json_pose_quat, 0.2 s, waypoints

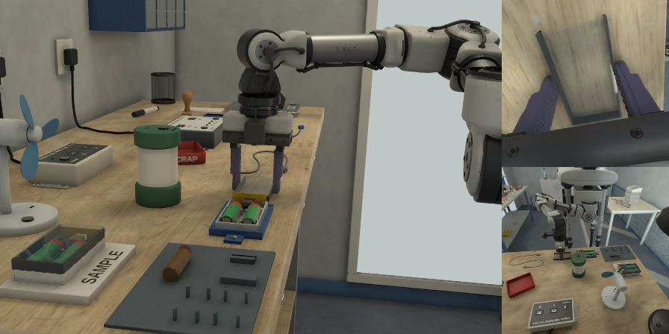R 578 -229 14, 0 0 -100, -100 3 0, 57. Camera 468 712 291, 12 -96 -25, -99 -13 3
{"arm": {"position": [0.578, -0.229, 0.014], "rotation": [0.000, -0.696, 0.718, -0.001], "gripper": 0.057}}

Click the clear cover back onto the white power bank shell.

{"arm": {"position": [0.578, -0.227, 0.038], "gripper": 0.047}}
